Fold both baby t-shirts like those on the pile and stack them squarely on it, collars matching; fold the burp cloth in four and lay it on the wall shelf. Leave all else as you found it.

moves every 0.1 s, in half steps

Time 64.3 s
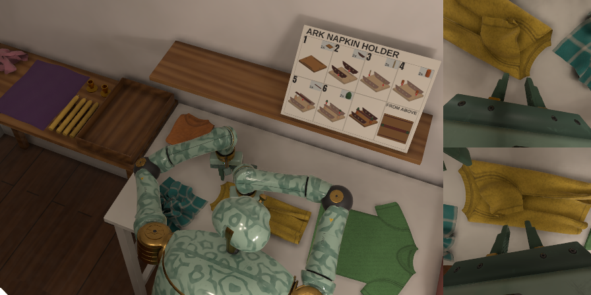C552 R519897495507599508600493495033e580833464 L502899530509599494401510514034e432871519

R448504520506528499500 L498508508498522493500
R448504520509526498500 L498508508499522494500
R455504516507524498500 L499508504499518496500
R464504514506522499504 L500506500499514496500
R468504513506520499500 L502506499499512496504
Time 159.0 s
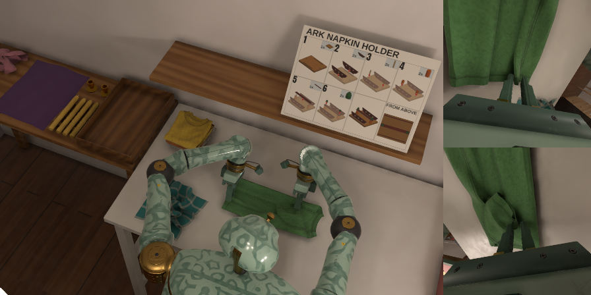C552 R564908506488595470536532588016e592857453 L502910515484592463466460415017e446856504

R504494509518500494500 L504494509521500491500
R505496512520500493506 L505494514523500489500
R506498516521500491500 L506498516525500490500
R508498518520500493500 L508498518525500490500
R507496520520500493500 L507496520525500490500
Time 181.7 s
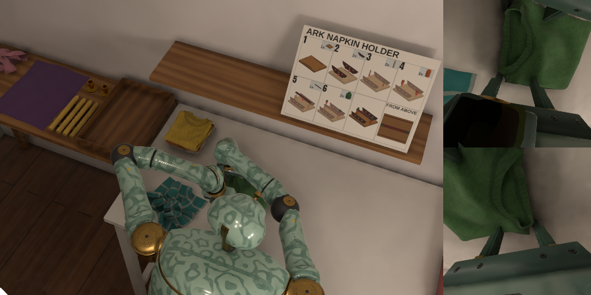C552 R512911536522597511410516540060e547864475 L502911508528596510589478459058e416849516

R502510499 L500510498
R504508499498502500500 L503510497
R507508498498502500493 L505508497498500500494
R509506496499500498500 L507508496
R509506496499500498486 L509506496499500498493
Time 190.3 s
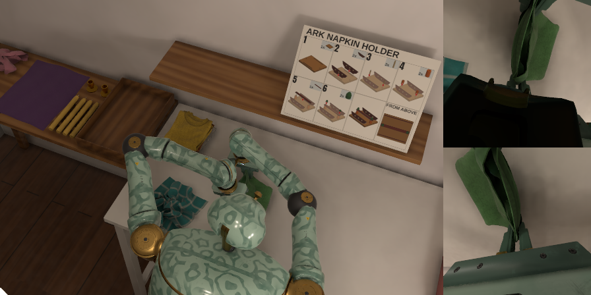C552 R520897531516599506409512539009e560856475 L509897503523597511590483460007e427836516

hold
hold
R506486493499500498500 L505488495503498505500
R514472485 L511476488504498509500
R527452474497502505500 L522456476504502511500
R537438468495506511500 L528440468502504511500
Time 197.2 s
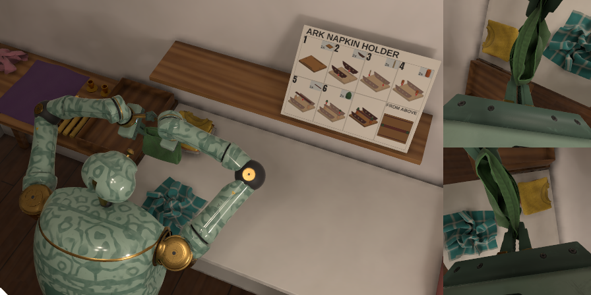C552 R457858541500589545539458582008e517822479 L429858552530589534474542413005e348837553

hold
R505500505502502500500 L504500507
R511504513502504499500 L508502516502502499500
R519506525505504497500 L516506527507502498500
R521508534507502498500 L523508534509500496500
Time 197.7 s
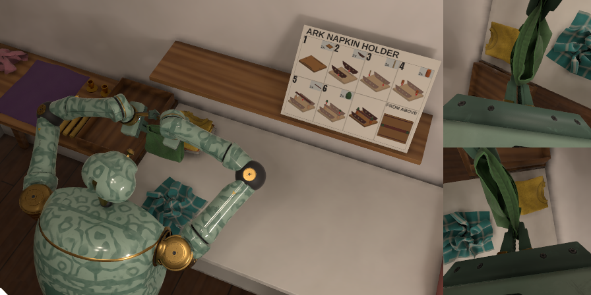C552 R459859544502588547540456580008e518824479 L431859556531588536474544414005e350839553

R524510537509502498500 L524508537509498496500
R524510537509502496500 L524508537509498496500
R522510536509502496500 L522508536510498494500
R520510538509502496500 L522510538510498494500
R520512538509502496500 L520514538509500496500e515536506
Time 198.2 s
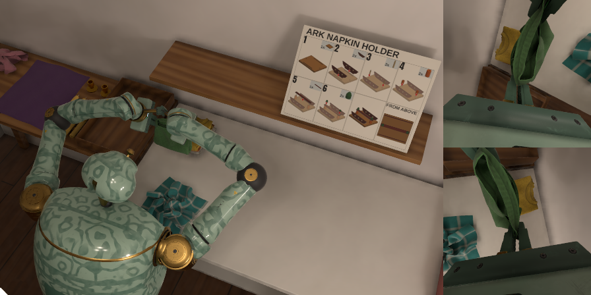C552 R466863556506584554540448576008e519829482 L438863567533584543477552418005e354846555

R518514537509502496500 L518516537509500496500e513540505
R516518537511502496500 L516516537509498496500e514536503
R514520534509502496500 L514518536509498496500
R512522534509502498500 L514520534509498496500
R512522534509502498500 L514522534509498496500
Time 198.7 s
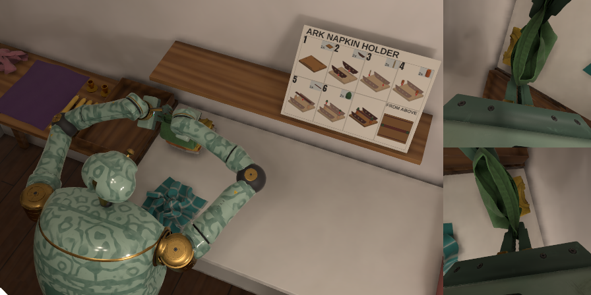C552 R470868566509579561540441570008e519836485 L442868578535579550480558421005e358855556

R514522534509500496500 L514522534509498496500
R514520534509500496500 L512522534509498496500
R514522534507502498500 L512522534509500496500
R513522532507502498500 L514522534507500498500
R513524532 L515524532
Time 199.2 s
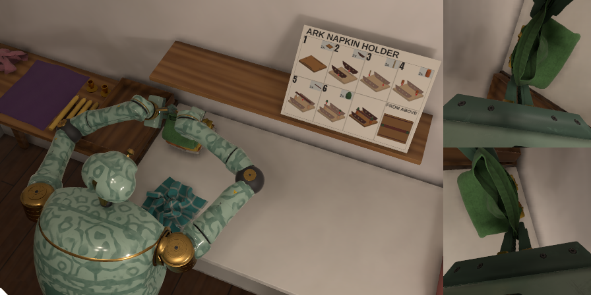C552 R474875576512575565539436566008e518843489 L446875587536575555482564425004e360863555

R513526530 L513524530
R512528528498500501500 L511526529498500500500
R510528527495500503500 L510530527496500499500
R509532525495498503500 L509532523496502501500
R509534523493498502500 L509534521493502502500
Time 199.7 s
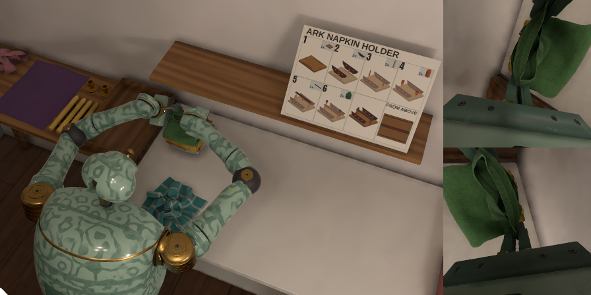C552 R477884584510578562539439569008e516849492 L449884595536577552480561423004e363868555

R508536518491498504500 L508536518491502504500
R506536516491498504500 L506536518491502504500
R506532510493498502500 L505530512491502502500
R503522505495498503500 L503522505493500502500
R500510502 L500510500
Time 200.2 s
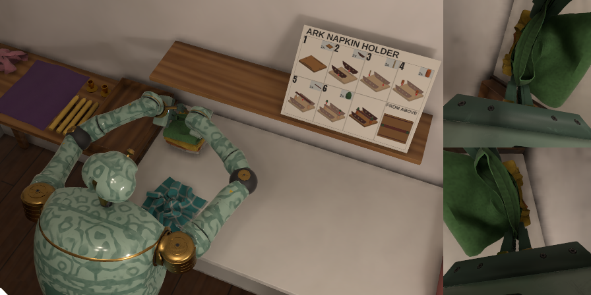C552 R479892587507582557540446574007e514854495 L451892599534583545478554419004e367871554

R498502500498500500500
R499498498
hold
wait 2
R498498500
L498498500
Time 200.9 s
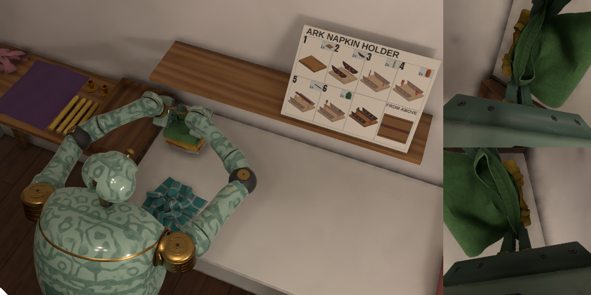C552 R479892587507583556540446574007e513854495 L450892599534583545478554419004e367871554

hold
hold
hold
R503500503 L505500503500502500500
R508500508500500502508 L508502508500502500515
R508498510 L508500510500500500511
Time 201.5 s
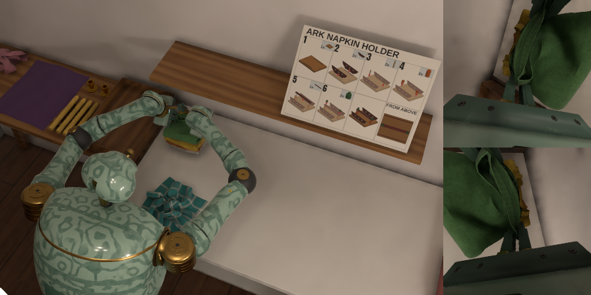C552 R480893588506583556540447574013e513854496 L451893600534583545477553419020e368871553

R506496510500500500515 L505496512500500498508
R505490514502502499500 L507490514502500499500
R506488518505502497500 L508488516504498499507
R509488521509502496500 L508488518509498496500
R509490521513502497500 L507490520512498495500
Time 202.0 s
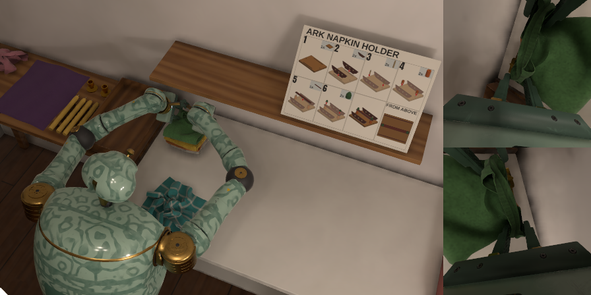C552 R482891593508581558540444572028e511854497 L454891604535581548479556420030e371870553

R509490521515502495500 L507490522514498495500
R507488520516502494505 L509488521516496494500
R505482514518504492500 L507482514519496490500
R501474504520504493500 L501474504521496491500
R495468486516502494497 L493468486516498494500
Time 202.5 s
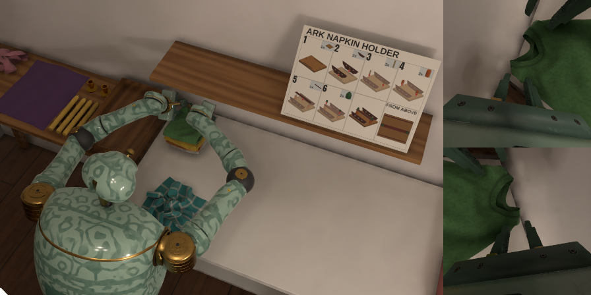C552 R483887597514570570538431561033e512855496 L455887609538570561485569430030e369871553

R488468466510502494500 L486468466509498496500
R478468445502502499500e524472477 L478468447502500500500
R471468431495500503500 L471470431495502503500
R471472425488498505500 L469472425488502505500
R472476429484496506500 L472476429484502506500
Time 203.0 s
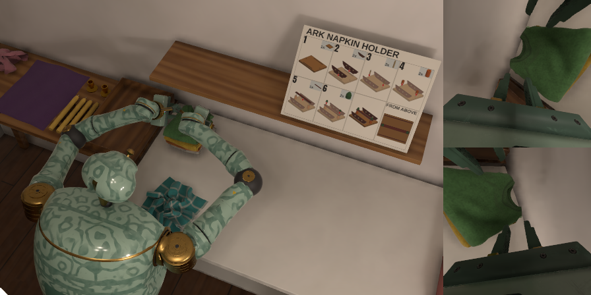C552 R478879583515569571538430560030e518848490 L449879594539569561485570430030e362870555

R482486457 L482486457
R494494484 L494496484
R499502498496500499500 L499500498
hold
hold
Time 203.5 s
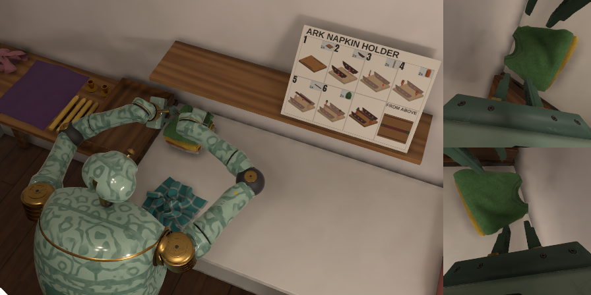C552 R475877577513573567538434564030e519846489 L447877589538573557483566427030e361868555

hold
R497498479495500503500 L498500483495502505500
R494498457489500504500 L495498462488504507503
R493496433481500504500 L492496440483506510500
R492498414474500506503 L489498427478508513496
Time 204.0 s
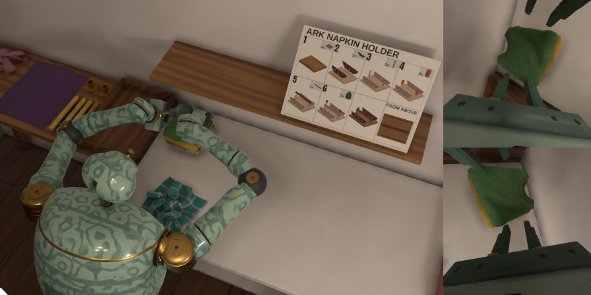C552 R474877569511578561540440570030e521843486 L446877581535579551478559423033e361865555

R494498406471498508500 L490498422476510515500
R498500405470500505495 L493500418475510517500
R500504403468502505500 L495504419475510517500
R504510404468502507500 L497510419475512519500
R508522407470504507500 L498520421475512519500
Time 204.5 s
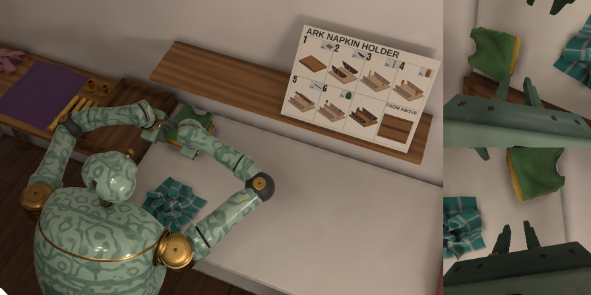C552 R474878544507592538543463582028e526836477 L444878560527592529463537415028e364854555

R511530410470504505500 L502530424475512519500
R513536413468504505500 L503538427475512519500e530502495
R512542414468504505500 L502544431475512519500e530512495
R509550420470502505500 L501548436475510517500e528518494
R507554428474502506500 L499550444478508515500
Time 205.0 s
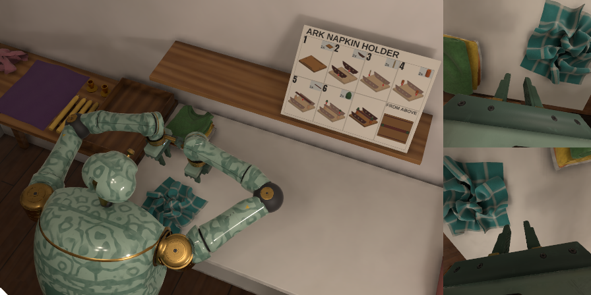C552 R477889521503599512547488587028e532837468 L445889541512599505450510414028e371855554

R505548444478502505500 L498544458485506513500
R503536460483502504500 L496534472490504508500
R501518480 L497518485493502504500
L499506494498502501500
R499500498
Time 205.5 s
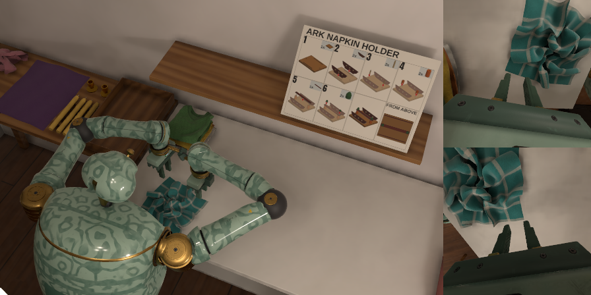C552 R478897512500600500548500588028e534841465 L445897535505600495447499415028e374859553

hold
hold
hold
R500522498500502500503 L499520506500506500503
R503544495 L497542512502514500500
R505554495500502500495 L497552514502518500495
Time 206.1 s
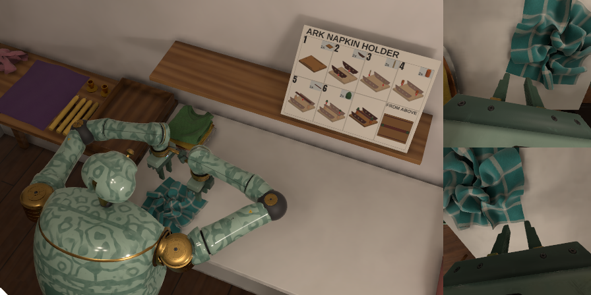C552 R478902511500600500549500587031e535844466 L445902536505600496443499418031e373863553

R505550495500502500500 L497550512502518500500
R503540497 L499542506502510500500e501544494
R500532498 L502532500
R500524498 L502522499
R500518498 L502518499
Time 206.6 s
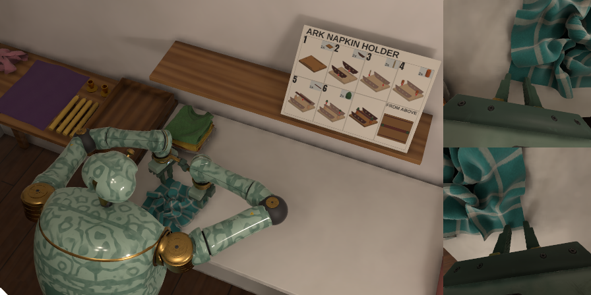C552 R479912511500600500550500587026e536851466 L445912538504600496436500423026e373873552

R500512500 L500512498
R500510500 L500506498
L500506500
hold
R500510500500500500495 L500506500500500500495
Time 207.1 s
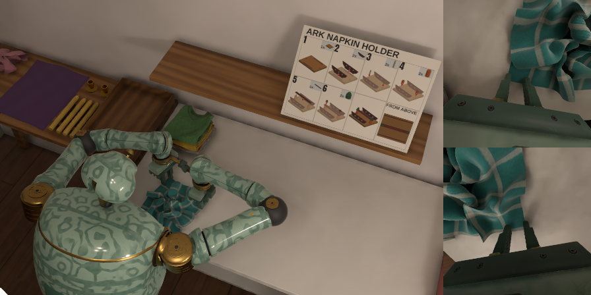C552 R479913511500600500550500587026e536851466 L445913538504600497436500423023e373874552

hold
hold
hold
R500510500500500500495 L500506500500500500495
hold
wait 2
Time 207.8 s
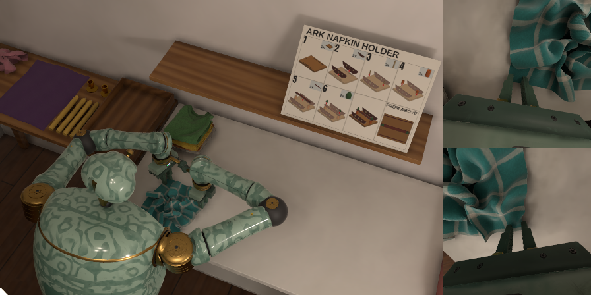C552 R479913511500600500550500587019e536851466 L445913537504600497436500423017e373874552

R500510500500502500494 L500506500500500500495
hold
hold
hold
R500510500500500500494 L500506500498500500495
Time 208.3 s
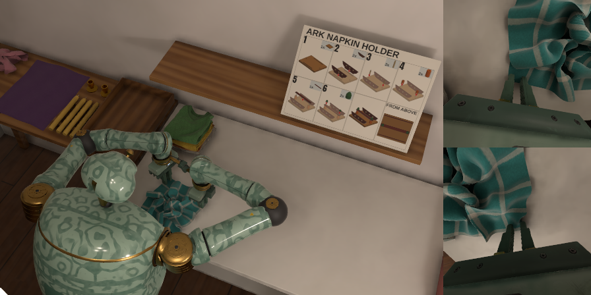C552 R479913511500600500550500587015e536851466 L445913537504600497436500423014e373874552

hold
hold
hold
R502510500498500500495 L501506502500500500497
L501506502500500500505
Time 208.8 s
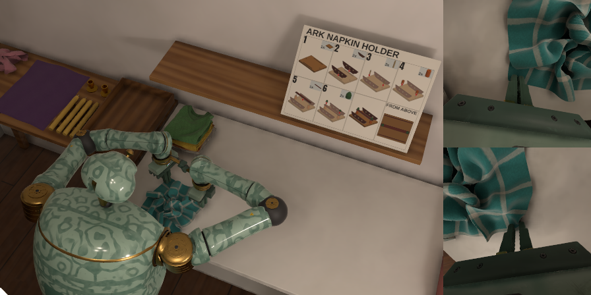C552 R479913511500600500550500587010e536851466 L445913537504600497436500423003e373874552

hold
L500506500
R502510500500500500495 L500506500500500500495
hold
hold
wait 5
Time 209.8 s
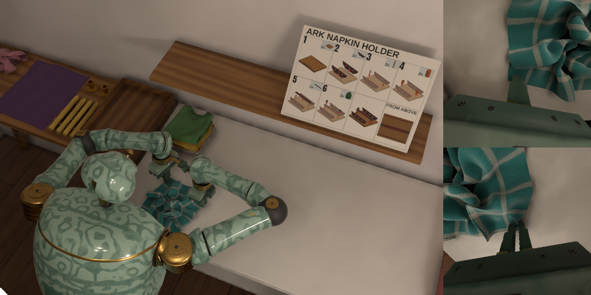C552 R479913511499600500550500587009e536851466 L445913537504600497436500423000e373874552

L500496500501500502500
L500486500503500505525
L502482492503500505500
L503486486503500505534
L502492490503500505500
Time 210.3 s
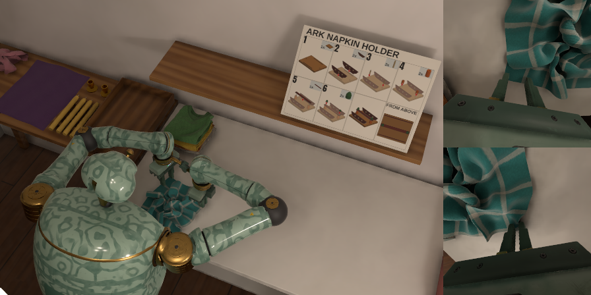C552 R479913511499600500550500587009e536851466 L445910536501600500436500423034e375869552

L501498496
L500508500
L500516500
L500518500
L500514500
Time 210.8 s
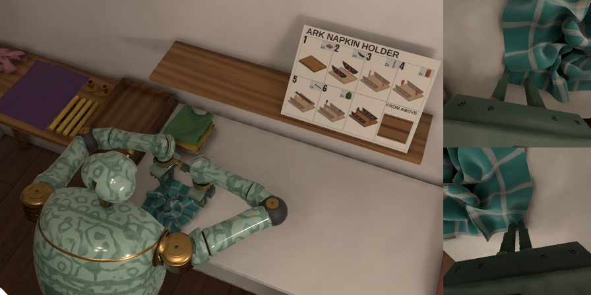C552 R479913511499600500550500587009e536851466 L445913536500600500436500423034e376870551

L502508500
L502506500
hold
L500506500500500500495
hold
hold
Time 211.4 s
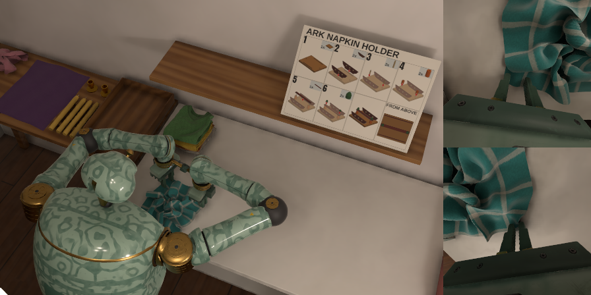C552 R479913511499600500550500587009e536851466 L445913536500600500436500423029e376871551

hold
L500506500500500500494
hold
hold
L500506502500500500495
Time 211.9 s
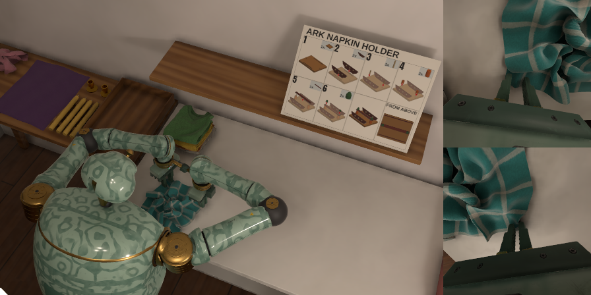C552 R479913511499600500550500587009e536851466 L445913535500600500436501423019e376871551

hold
hold
L500506500500500502495
hold
hold
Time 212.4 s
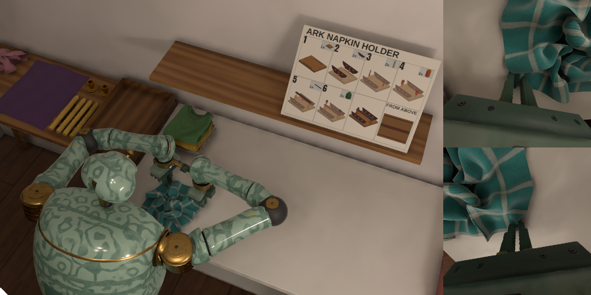C552 R479913511499600500550500587009e536851466 L445913535500600500436500423014e376871551

L500506500498500500495
hold
L500506502500500500500
L500506502500500500497
hold
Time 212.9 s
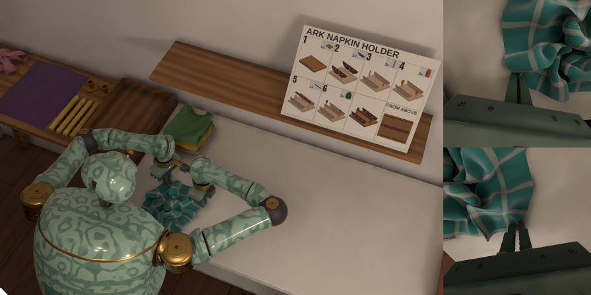C552 R479913511499600500550500587009e536851466 L445913536500600500436500423003e376871551

L500506500500500500504
L500506500500500500495
hold
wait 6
R500506500 L500504500
R500504500 L500502500
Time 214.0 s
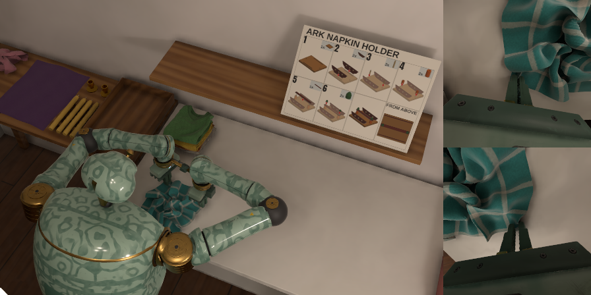C552 R479913511499600500550500587009e536851466 L445913536501600500436501423002e376871551

hold
R502502500 L500500500
R502496499 L498492501500498502500
R504486499500498500500 L496480501500496502500
R506468499500496500500 L492464500500492500500
